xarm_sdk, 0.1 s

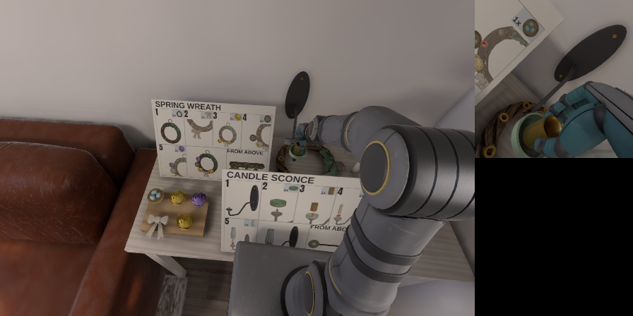R 497 19 193, 0 0 -100, 100 1 0, 23, tips 11 19 104, 18 54 106, 3 55 105. Base. Camera 12 167 776, 57 7 -82, 12 -99 0
arm.set_servo_cartesian([497.1, 18.7, 193.0, -179.8, -0.2, 90.7])
arm.set_gripper_position(238)
arm.move_thumb(11.3, 19.1, 104.2)
arm.move_index(18.5, 54.0, 106.3)
arm.move_middle(3.4, 54.6, 105.1)
base.move(0.0, 0.0, 0.0)

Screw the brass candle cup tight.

arm.set_servo_cartesian([497.1, 19.0, 192.7, -179.9, 0.3, 79.7])
arm.set_gripper_position(80)
arm.move_thumb(15.3, 37.3, 99.5)
arm.move_index(17.1, 40.5, 102.1)
arm.move_middle(3.7, 49.5, 103.3)
base.move(0.0, -0.1, 0.0)
